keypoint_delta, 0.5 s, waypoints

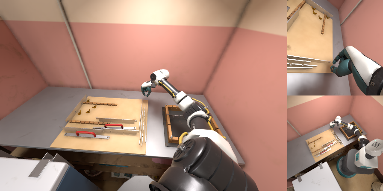R 27 514 632, -1 100 1, -89 -1 45, 1, tips 15 34 123, 16 56 124, 6 43 72, -10 40 64, -21 39 58. Base. Head -45 38. Camera 630, 1 64 77, 100 -2 0

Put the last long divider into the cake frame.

R468506480506500505493500491t500498501i499505501m500500502r500500501l500500501 B500500500
